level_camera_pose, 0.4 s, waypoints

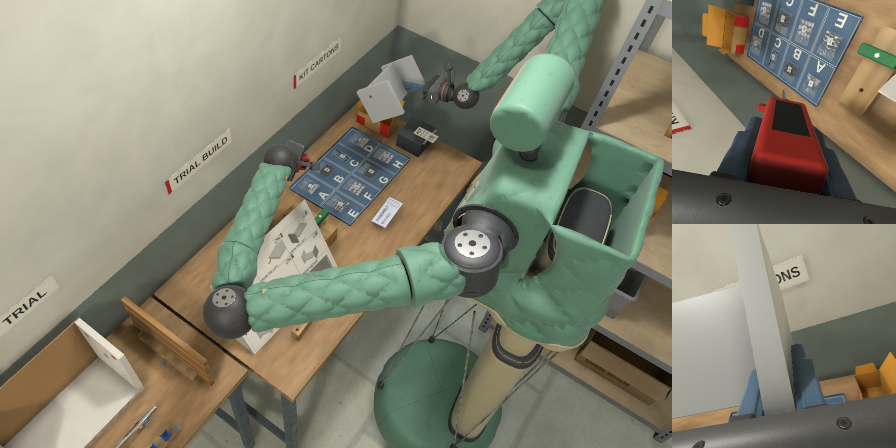R 304 1384 1622, -87 17 46, 49 15 86, 16. L -66 1375 1236, 22 74 64, -37 67 -65, 42. Base. Camera 2596, 3 81 59, 100 -4 0
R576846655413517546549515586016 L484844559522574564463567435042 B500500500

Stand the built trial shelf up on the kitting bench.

R598860655421541545554513583000 L484855565514591540452542423032
